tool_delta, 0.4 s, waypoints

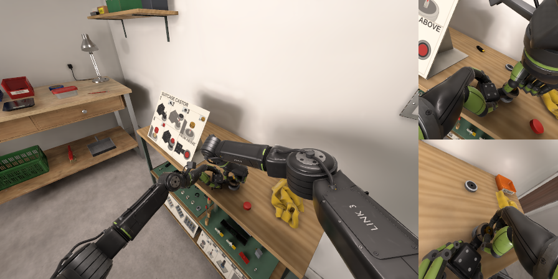R 109 534 476, -1 100 0, 99 1 16, 7, tips 18 31 106, 18 63 107, 6 43 74, -10 40 65, -22 39 59. L 39 544 485, 83 56 -6, -8 2 -100, 45, tips 16 -17 124, 23 -77 125, 7 -77 125, -10 -43 56, -22 -41 51. Base. Camera 576, 0 56 83, 100 0 0

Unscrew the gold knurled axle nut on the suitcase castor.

R501501500500500463493t502517492i503483491m500500497r500500497l501500497 L491502505499499499485t501447475i498530491m498527490r500500500l500500500 B500500500
